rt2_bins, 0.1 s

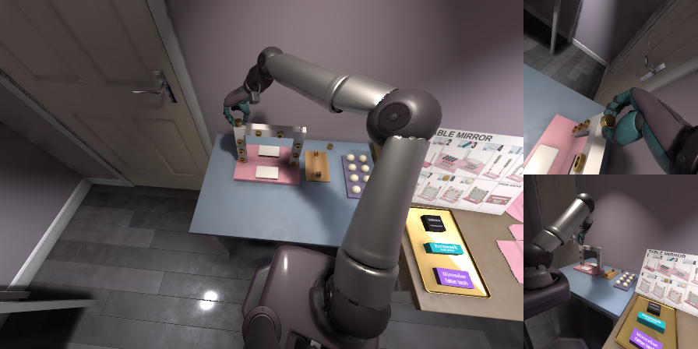R 467 451 262, 0 -1 -100, -18 98 -1, 19, tips 14 28 124, 24 62 125, 6 63 125, -9 40 61, -21 40 55. Base. Camera 8 180 745, 49 19 -85, 36 -93 0

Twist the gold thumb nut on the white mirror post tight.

0 128 128 127 127 127 92 244 128 128 128 128 128 128 128 128 128 128 128 128 128 128 128 128 128 128
